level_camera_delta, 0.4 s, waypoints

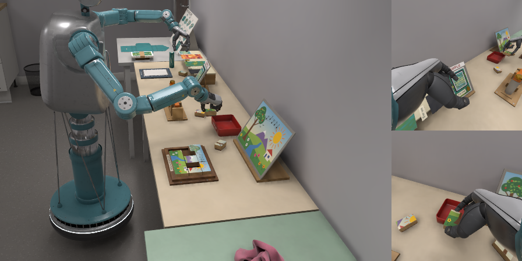R 92 737 1600, -6 86 51, 99 0 11, 29, tips 15 16 124, 15 76 125, 6 44 64. L -65 611 2134, -8 82 -57, -99 0 15, 35, tips 15 -12 124, 15 -81 125, 6 -43 74. Base. Camera 842, 1 47 88, 100 -3 0

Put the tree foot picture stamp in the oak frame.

R446499402500495500485t501517497i502484497m500500500 L500500500500500500501t499501500i499500500m500500500
